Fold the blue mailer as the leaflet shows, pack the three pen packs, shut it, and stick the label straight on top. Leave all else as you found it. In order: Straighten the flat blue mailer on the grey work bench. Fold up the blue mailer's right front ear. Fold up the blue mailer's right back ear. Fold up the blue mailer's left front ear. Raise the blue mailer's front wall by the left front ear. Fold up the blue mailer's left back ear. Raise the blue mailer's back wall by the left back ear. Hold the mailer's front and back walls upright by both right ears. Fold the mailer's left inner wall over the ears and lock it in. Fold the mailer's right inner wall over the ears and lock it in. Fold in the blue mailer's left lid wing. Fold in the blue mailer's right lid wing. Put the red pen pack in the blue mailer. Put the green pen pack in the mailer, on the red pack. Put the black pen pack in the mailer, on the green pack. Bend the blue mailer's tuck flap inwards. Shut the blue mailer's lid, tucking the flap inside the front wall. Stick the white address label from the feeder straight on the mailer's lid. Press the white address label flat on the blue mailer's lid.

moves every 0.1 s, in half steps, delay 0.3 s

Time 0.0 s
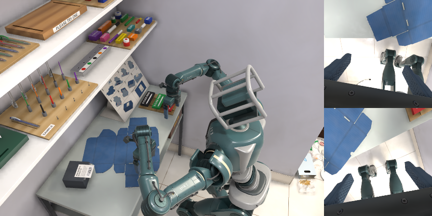C543 R509754518499600500556501583110e566713564 L475755430499600500555500584110e489712356

hold
R500494500 L500494500
R500482500e500482500 L500482500e500482500
R500464500e500464500 L500464500e500464500
R500452500e500454500 L500452500e500454500
R500448500e500454498 L500448500e500454502
R500454500e500456498 L500454500e500458500
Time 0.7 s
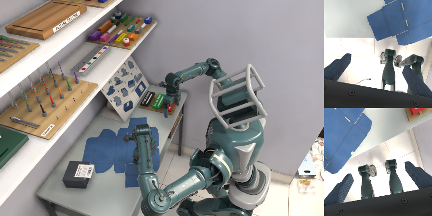C543 R509750518499600500556501583110e566709563 L475751430499600500555500584110e489708356

R500460500e500460500 L500460500e500460500
R500466500e500462502 L500468500e500462500
R500480500e500472502 L500480500e500470498
hold
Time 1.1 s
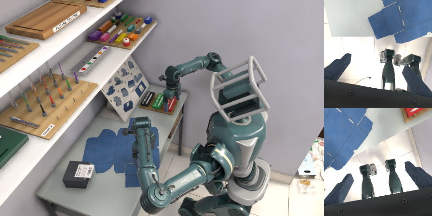C543 R509740518499600500556501583110e566699563 L475740430499600501555500584110e489699357

hold
hold
hold
hold
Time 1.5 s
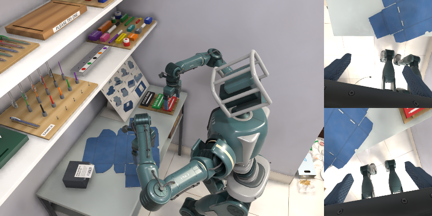C543 R509738518499600500556501583110e566696564 L475738430500600500555500584110e489695356

hold
R499500494498502500500
R499502486492504500500
R499502478486506501500e503502503
R496502468482508502500e505498503
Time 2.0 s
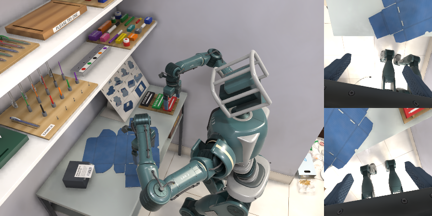C543 R509737518499600500556501583110e566696564 L475738430499600500555500584110e489695356

R498500457476512502500e502500501
R496500450469514501500e505504505
R496496441465518500500e505504505
R495490435460522497500e503510505
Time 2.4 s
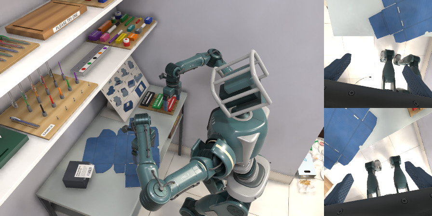C543 R508738512498599489560510579110e567696564 L475738430499600500555500584110e489695356

R493480428453528495500e506510507
R491472426449532492500e508508508
R488462425444534489500e508510508
R482452426441538485500e508510508
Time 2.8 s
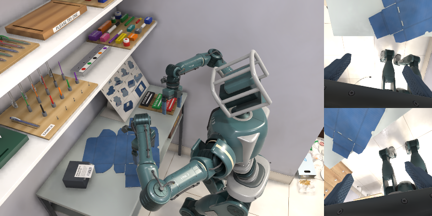C543 R507735497494591458573533560110e568697565 L475738430500600500555500584110e489695356

R478440433438544480500e510510508
R470428441432548475500e511514510
R463422455431548469500e511514510
R452418472428552466500e511514510
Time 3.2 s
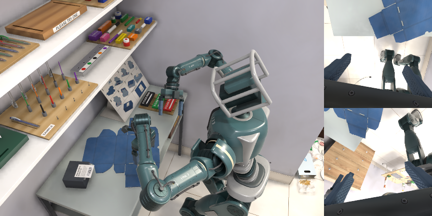C543 R504727483487570430587542526110e569699567 L475738430499600500555500584110e489695356

R442418491427554460500e513514511
R435422513423556455500e510512508
R428434534422556451500e513514509
R423448555422558447500e513514509
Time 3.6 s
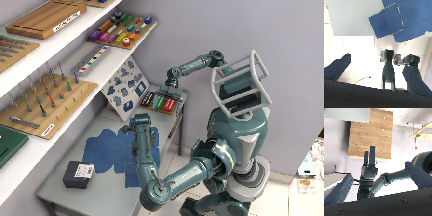C543 R495710475468532411594519473110e571702568 L475738430499600500555500584110e489695356

R421466574421558445500
R420488595421560443500
R424510613420562439500
R434536621422562438500
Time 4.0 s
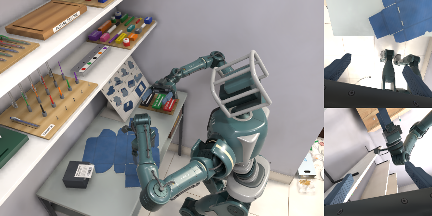C543 R479697484437499422571459443110e574704570 L475738430499600500555500584110e489695356

R449562623424564440500e508518506
R468584623426564441500
R489600618430564441500
R511612606435564442500
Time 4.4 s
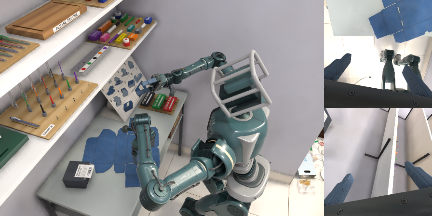C543 R463703511406501466510405470110e576707572 L475738430499600500555500584110e489695356

R530618593441564442500
R546620582448562445500
R553620578446564445500
R559624574442570446500
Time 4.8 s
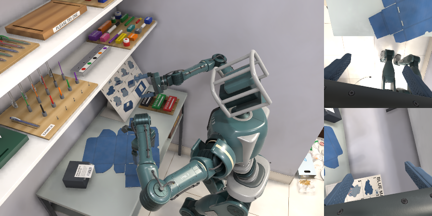C543 R464724532405531500470407519110e578711573 L475738430499600500555500584110e489695356

R565620565444572446500
R570610545449568448500
R572596528453564451500
R572582516458560454500
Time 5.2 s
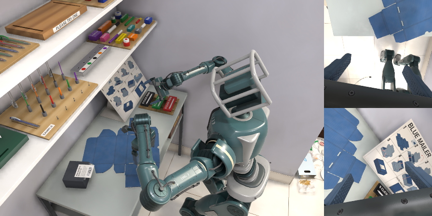C543 R476750548431570520462442572110e578716574 L475738430499600500555500584110e489695356

R567566505465552457500e495528497
R561550498470544462500e493528496
R554538493478536466500
R546528493483530471500
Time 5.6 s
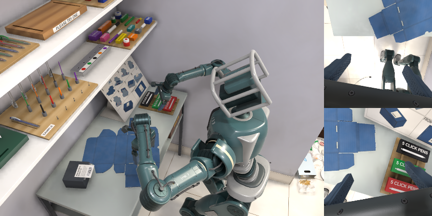C543 R492770554469594515489481598110e577722573 L475738430499600500555500584110e489695356

R535522494487522479500
R524514496490514486500
R514506497494508491500
R506502499
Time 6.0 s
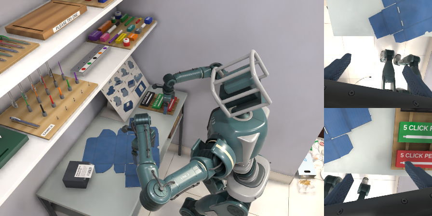C543 R503778552495600503512497599110e577725573 L475738430499600500555500584110e489695356

hold
hold
hold
hold
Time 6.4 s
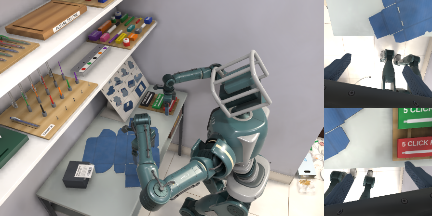C543 R505779552500600500517500599110e577726573 L475738430499600500555500584110e489695356

L497502503498498500500
L494508508497494503500
L491512514493492506500e484494520
L490516519491490506500e478496528
L488522526491488506500e473496535
L487526532492488508500e471498542
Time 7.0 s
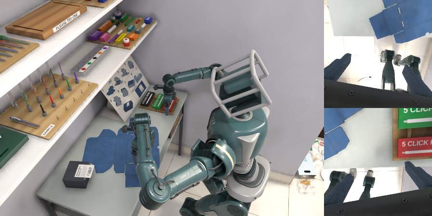C543 R505779552500600500517500599110e577726573 L473739432497600498552503585110e487694359

L491532539492488508500e466502549
L495538547494488508500e464508556
L498544554496488509500e461516563
L504550559497488507500e462526565
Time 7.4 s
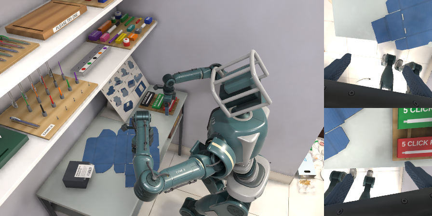C543 R505779552500600500517500599110e577726573 L471744437493599491545511589110e481693368

L513556565501488504500e463536568
L523558569505490503500e466544566
L530558567506490501500e471554567
L536558565508488498500e476562561
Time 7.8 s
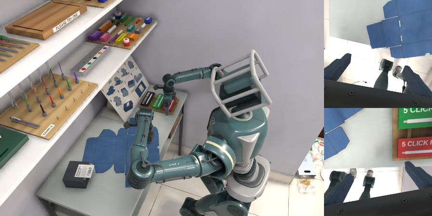C543 R505779552500600500517500599110e577726573 L472754449489599487536516592110e472698383

L542556562509488496500e483560558
L545552559511490493500e489560548
L545544553511490493500e492558545
L542536546508490492500e497554538
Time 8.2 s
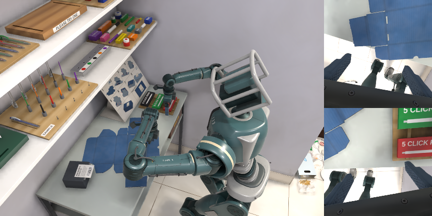C543 R505779552500600500517500599110e577726573 L479767464491599491528511595110e467711397

L537530536508490492500e501546531
L531526528507492494500e501538520
L521516520505494497500e501524512
L513508509e501518506
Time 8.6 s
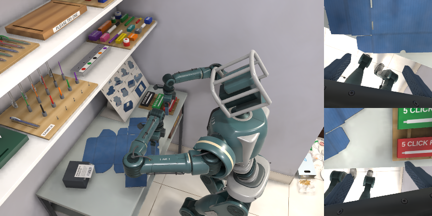C543 R505779552500600500517500599110e577725573 L488776475497600497521504598110e466722405

L505502503501500498500e502508501
Le500498498
L498500500
hold
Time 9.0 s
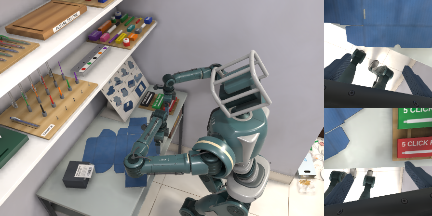C543 R505779552500600500517500599110e577725573 L493779478500600500517500599110e467726407

B501501502
B509506512
B521514528
B533523544
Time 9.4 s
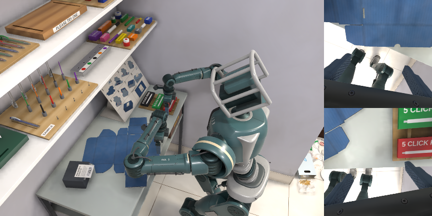C543 R505779552500600500517500599110e576726572 L492779478500600500517500598110e466725407

B540528553
B540529554
B534524546
B524517532
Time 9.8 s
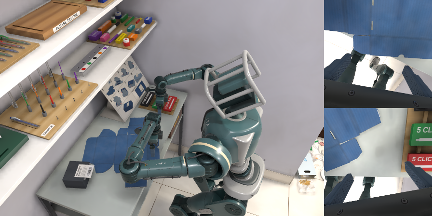C543 R478779541500600500505500600110e547726570 L474779466500600500506500600110e457725393

B510507514
hold
hold
hold
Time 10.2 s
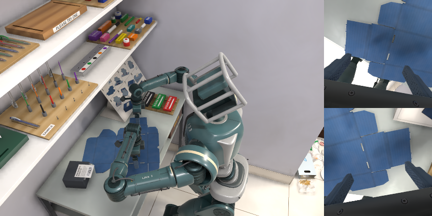C543 R456779529500600500495500600110e521726565 L459779454501600500496500600110e449726379

hold
hold
hold
E492503
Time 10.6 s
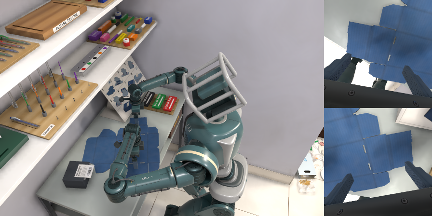C543 R457779530500600500496500600110e522726565 L460779455500600500496500600110e450726380

E469512
E442523
E425530
E430529
E453519
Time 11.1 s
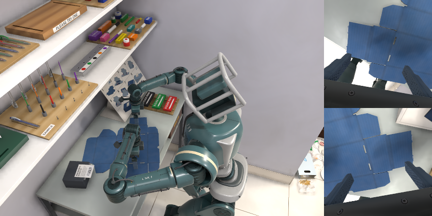C543 R457779530500600500496500600110e522726565 L460779455500600500496500600110e450725380

hold
hold
hold
hold
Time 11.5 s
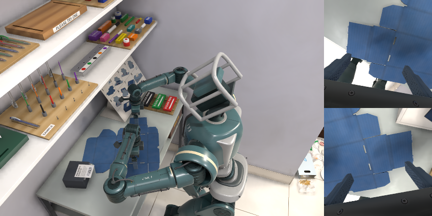C543 R457779530500600500496500600110e522726565 L460779455500600500496500600110e450725380

hold
hold
R501518502500500500460 L500518500500500500460
R501536502500500500460 L500536500500500500460
R500544504500500500460 L498546501500500500460
